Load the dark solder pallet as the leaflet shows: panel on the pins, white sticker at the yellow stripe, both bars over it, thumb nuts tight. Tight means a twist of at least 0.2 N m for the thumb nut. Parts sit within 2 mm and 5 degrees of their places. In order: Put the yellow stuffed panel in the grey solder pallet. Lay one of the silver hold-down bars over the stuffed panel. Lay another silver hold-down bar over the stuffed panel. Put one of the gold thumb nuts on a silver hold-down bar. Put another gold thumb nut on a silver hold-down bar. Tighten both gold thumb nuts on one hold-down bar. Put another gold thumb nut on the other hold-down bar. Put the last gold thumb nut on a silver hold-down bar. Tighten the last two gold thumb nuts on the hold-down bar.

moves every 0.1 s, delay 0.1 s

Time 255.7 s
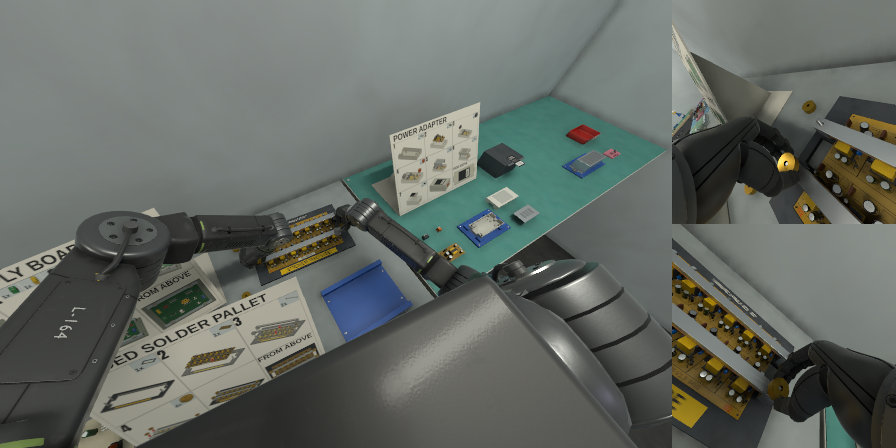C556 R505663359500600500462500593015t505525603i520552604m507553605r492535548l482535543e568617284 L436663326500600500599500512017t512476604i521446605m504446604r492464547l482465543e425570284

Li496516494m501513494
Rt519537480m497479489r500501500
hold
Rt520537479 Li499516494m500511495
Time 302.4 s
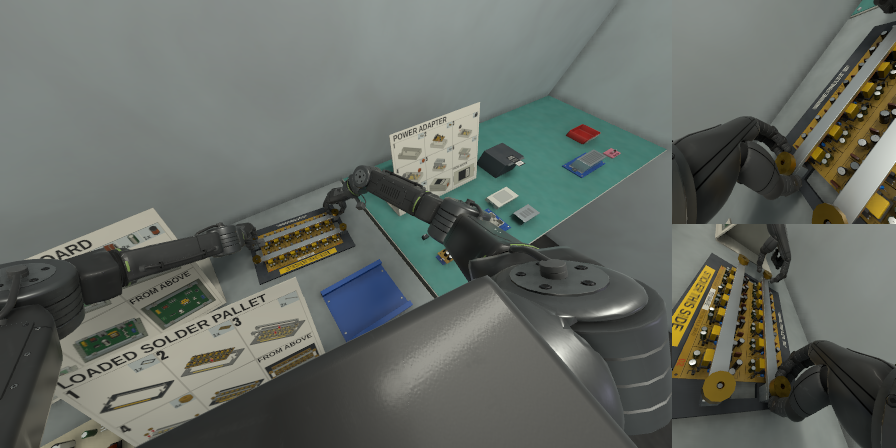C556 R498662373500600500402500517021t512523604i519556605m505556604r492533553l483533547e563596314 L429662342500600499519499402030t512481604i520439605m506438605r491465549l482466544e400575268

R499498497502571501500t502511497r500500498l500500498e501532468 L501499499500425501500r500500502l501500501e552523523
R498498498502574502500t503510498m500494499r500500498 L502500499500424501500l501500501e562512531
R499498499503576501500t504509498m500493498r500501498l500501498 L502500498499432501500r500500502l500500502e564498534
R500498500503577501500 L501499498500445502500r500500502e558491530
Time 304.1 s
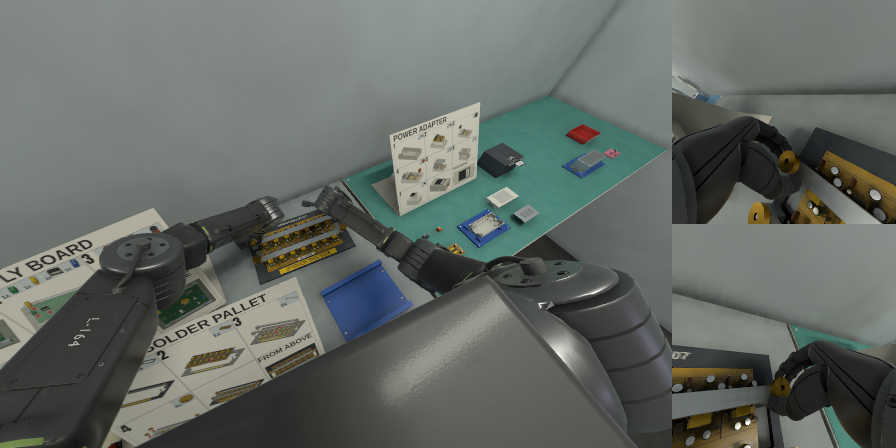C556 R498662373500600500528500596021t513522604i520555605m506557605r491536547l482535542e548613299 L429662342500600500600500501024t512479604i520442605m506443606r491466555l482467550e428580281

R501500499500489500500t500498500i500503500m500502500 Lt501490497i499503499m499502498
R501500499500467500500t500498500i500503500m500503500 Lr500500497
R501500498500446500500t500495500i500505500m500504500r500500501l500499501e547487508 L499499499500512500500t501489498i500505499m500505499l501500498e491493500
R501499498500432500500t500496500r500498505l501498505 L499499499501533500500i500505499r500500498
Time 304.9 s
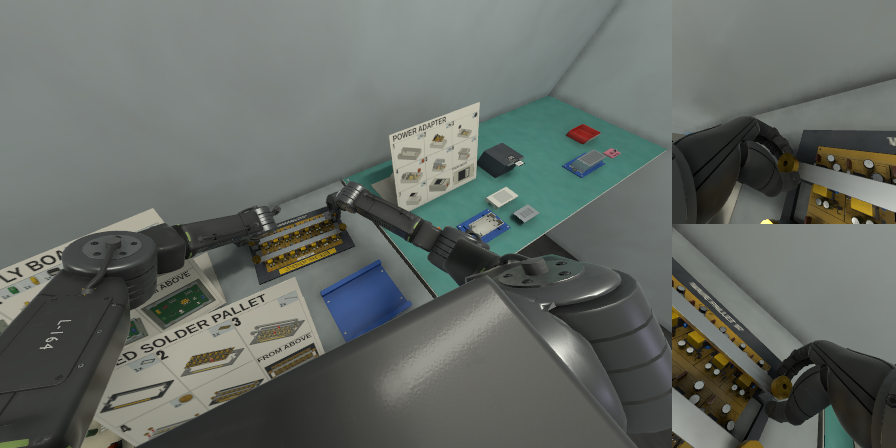C556 R497663373502600499456501590033t513516604i520562605m506562605r492534551l482534546e564606304 L428662343499600500595501467020t513477604i520445605m505445605r492466551l482467546e417575279

R502495503501434503500r500499503 L499499496500576499500e455484475
R500494503501447504500 L499499496500576499500e464484479
R498495501501463503500l500500501 L499499496500568499500t498488497i499504499r500499499l500499499e475486485
R497497499r500501501 L501499497501554499500e486490492
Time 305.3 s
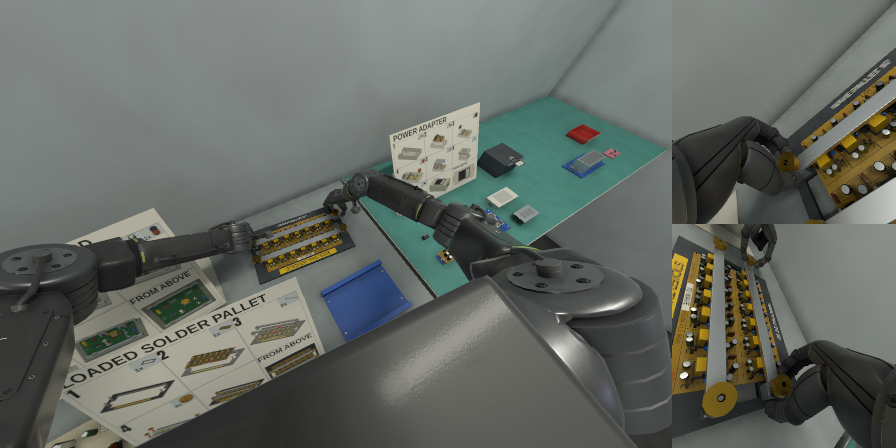C556 R499663373502600500406502535034t513516604i520564605m506562605r492533554l482533549e564597313 L428662342499600500544500410019t514477604i520445605m505445605r492466549l482466544e402571272

L501498497501536499500
L502499498501520499500t498491497i499506499m500506498r500499499l500499499
hold
hold
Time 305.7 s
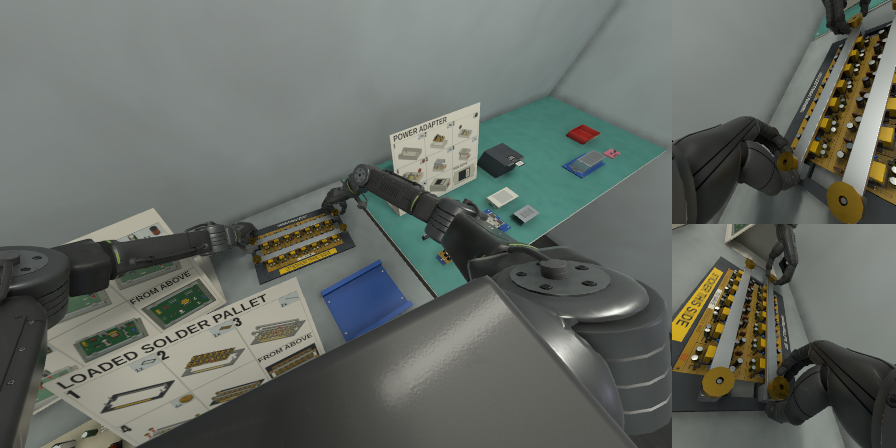C556 R498662373500600500401500511034t513516604i520563605m506562605r492534555l482533550e561596314 L429662342500600500488500401019t513475604i520444605m505443605r492465548l482465543e399568269

L501499498
hold
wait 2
Rt500502500i500498500m500498500 L501499498500501500500t500493498i500503499m500505498r500499500
R500499498500501500500t500508500i500492500m500492500 Lt500497500i500501500m500502500
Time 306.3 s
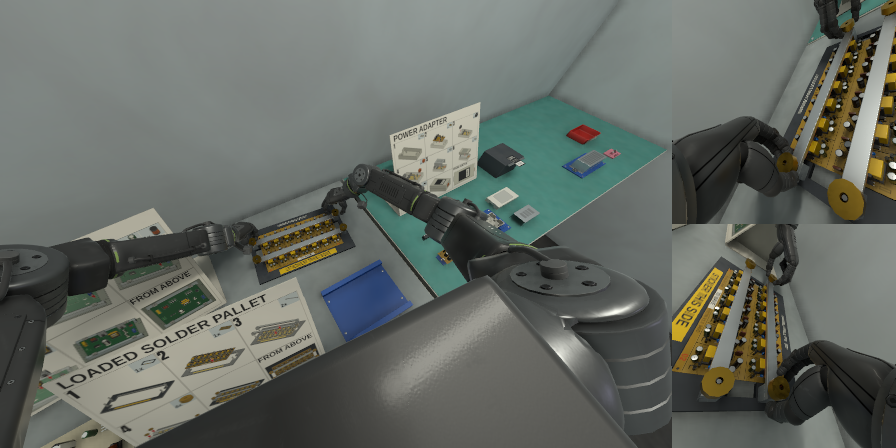C556 R498662373500600500401500511034t513516604i520562605m506562605r492534555l482533550e561596314 L429662342500600500485500401019t512476604i520444605m505443605r492465547l482465542e399568269

Rt500504500i500496500m500497500 Lt500501500i500499500m500499500r500501500
Rt500506499m499498499r500500499l500500499 L501499498500497500500t500501500i500499500m500499500r500501500
Rt501509498i500498499m499498499r500500497l501500498 L501500498500479500500t500502500i500498500m500498500
R500499498500504500500t501512497i499496499m500496499 L500500498500457500500t500502500i500497500m500498500
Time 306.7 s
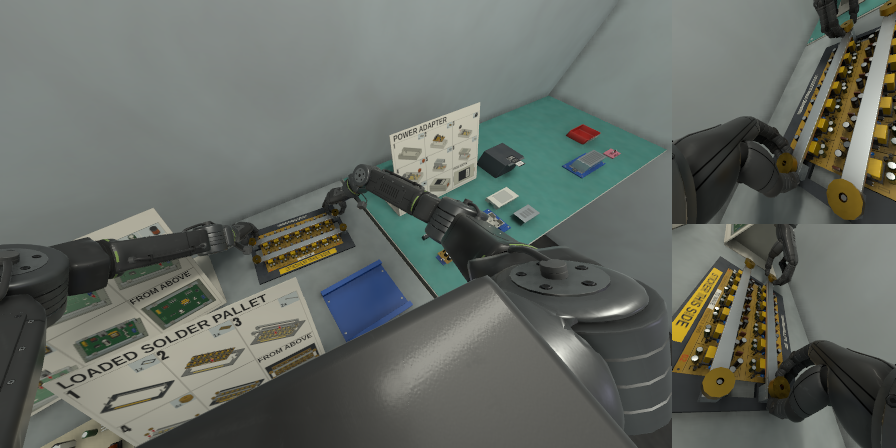C556 R498662373500600500401500512024t512521604i520558605m505557604r492534555l482533550e561596314 L429662342500600500486500401023t512477604i520443605m505441605r492465547l482465542e399568270

R500499498500521500500r500500498l501500498 L500500498500439500500t500505500i500495500m500495500r500500501l500501501e511533495
R500499498500542499500t501511497i499495499m500496499r500500498l501500498 L499499498501430501500t501505500r500501503l501502502
R500499497500558500500r500500498 L500498498501428501500l500501503
R499499496501566501500i500495499m500495499r500500498l500500498 L501498498501427501500t501502500i500499500m501500500r500501505l500501503e544524520
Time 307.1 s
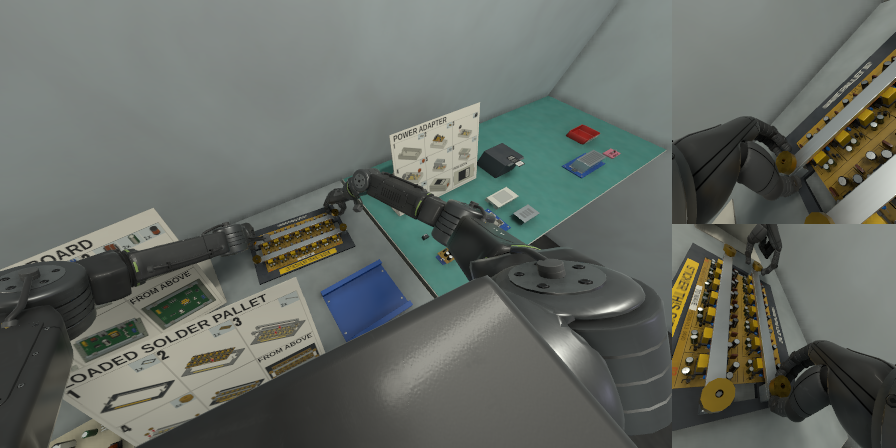C556 R499663373502600500407502536020t512523604i519556605m505556604r492534552l483533547e565597313 L429662342501600500544499410032t512482604i520438605m505437605r492466549l482466544e401576268

R499498497501570502500t502510498r500500498l500500498e498529473 L501499498500426501500l500501505e553519525
R499498498502573502500m500494498r500500498 L502500498499426501500m500501500r500500503e563506533
R499498499502575501500r500501498l500500498 L501500498499437501500r500500503e561496533
R499498499502575500500 L500498499500451502500r500500502e554490528
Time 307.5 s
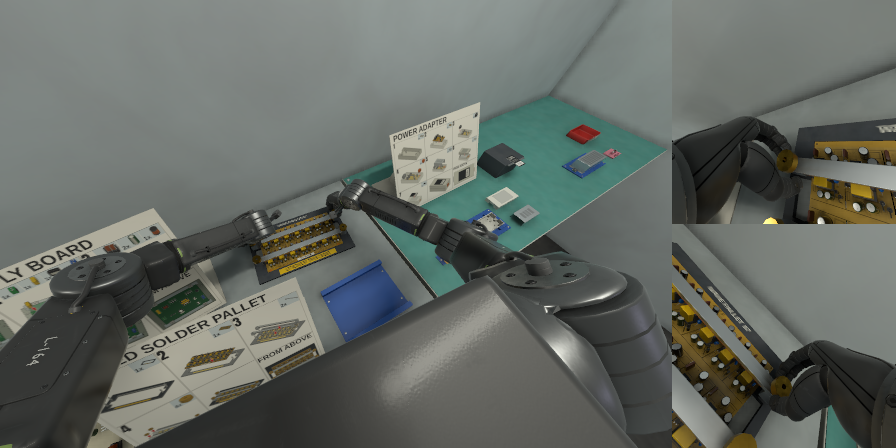C556 R498663373500600498454502589019t512524604i520555605m505557605r492534549l482533545e567603306 L429663341501600500594499466033t513483604i520438605m505437605r492466554l482467549e414582274

R500498500502565499500 L498496499500469502500l500500501
R501498501502551499500t502511498i499495499m499492498r500501499l500501499
R501498501502532499500
R501498500501517499500
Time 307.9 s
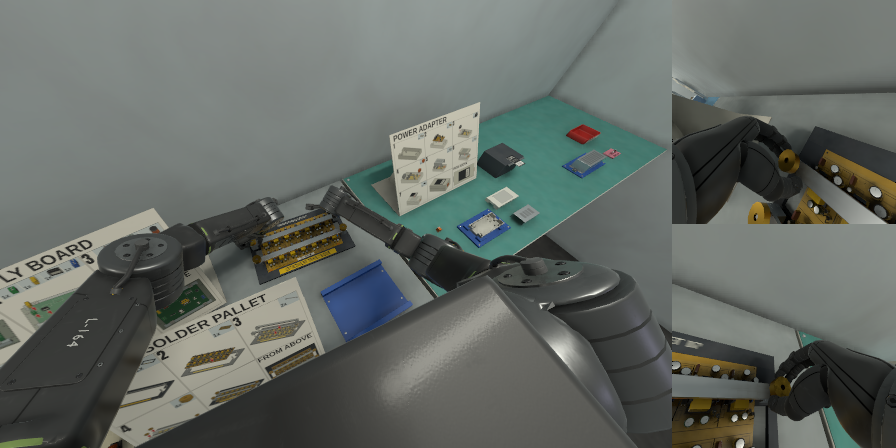C556 R498662373499600500518501598019t512523604i520554605m505555605r492535548l482533543e553611301 L429662342500600500600500500033t513483604i520438605m505437605r492466555l482467550e427580281

Rt502513496i499497499m500494498r499501499l500501500
hold
hold
hold
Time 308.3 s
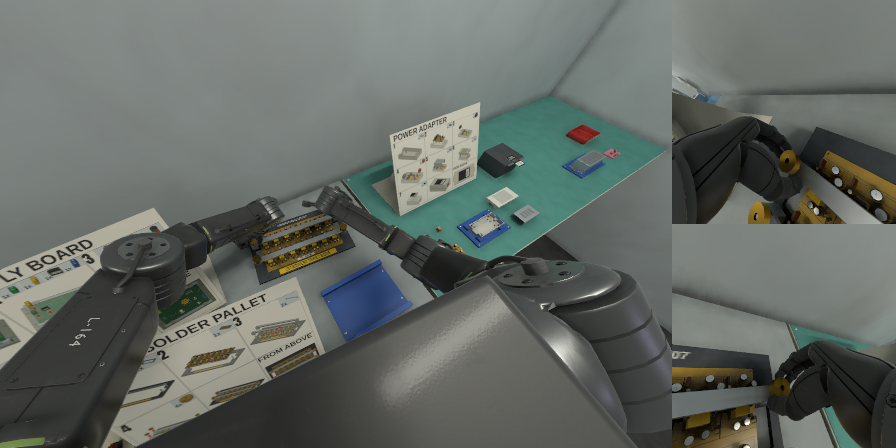C556 R498662373500600500528500596019t513523604i520554605m505555605r491536547l482535543e550612300 L429662342500600500600500501033t513483604i520438605m505437605r492466555l482467550e428580281

Rt501508498i500498499m500497498 L499499500t500497501i500505500m500505500
R501499500500501499500t500501500i500499500m500499500 L498499502t500491501i500510500m500510500
Rt500499500i500501500m500501500 L498499502500501500500t500497500i500502500m500502500
R500500499500497500500t500499500i500502500m500502500 Lt500492498i500504499m500503499r500500499l501500499
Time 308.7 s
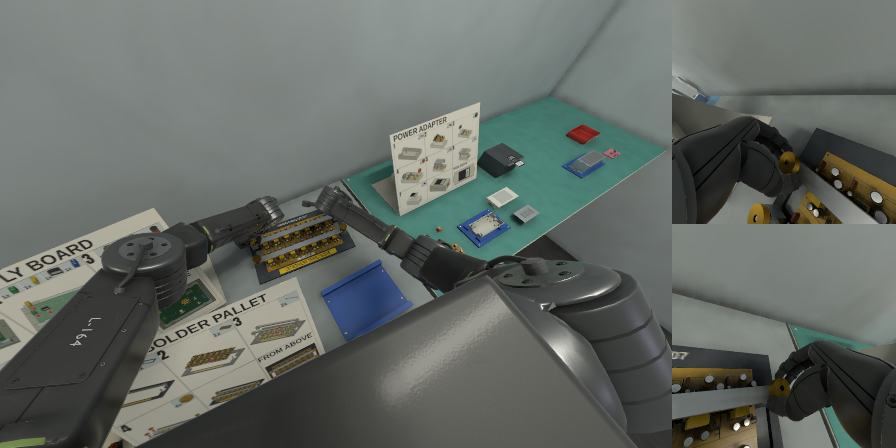C556 R498662374500600500528500596021t513522604i520555605m505555605r491536547l482535543e549612300 L429662342500600500600500501026t513480605i520442606m505442605r492466555l482467550e428580282

R500500498500478500500t500499500i500503500m500503500 Lt501489497i499504498m500503498r500500497l501500498
R500500498500456500500t500499500i500503500m500503500 L500499499501504500500t501489497m500504498
R501500498500438500500t500495499i500505500m500505500r500499502l500500501e550482511 L500499499501522500500l501500498e480490497
R502499497500429500500r501498503l501498503 L500498498501543500500t502488497i500505499m500505499r500500498l501500498
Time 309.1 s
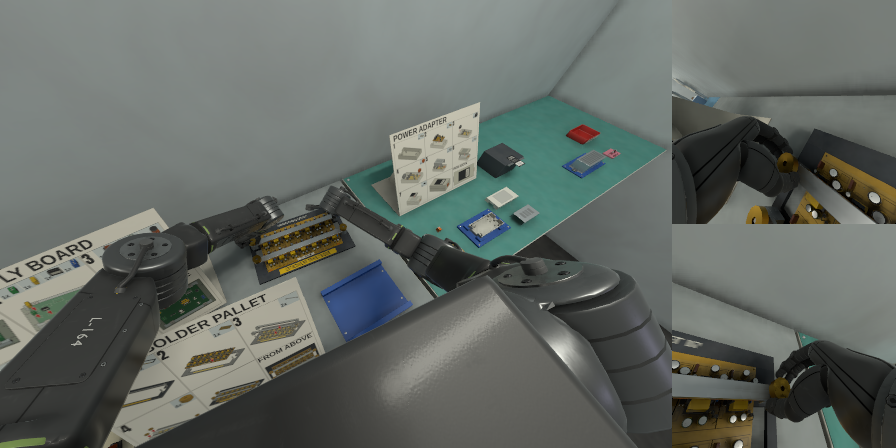C556 R498663374501600500504500600027t513519605i520558605m505558605r491536547l482535543e553611300 L429662343500600500600500498020t512477604i520445605m505444604r492466553l483467548e428580281

R502499497499425501500t499497500i500503501m500503500r500498505l501499504 L500499497500561500500t501489497r500500498
R502498497499424501500l500499502 L500499496499570499500r500500498l500500498e442488476
R502497500500426502500t500501500i500501500r500500502l500500501 L500499496499573499500r499500498l500500498e444490472
R503496503501429502500t500501500r500500502l500500501 L499499496500573499500m500505498r499500498l500500498e451489473
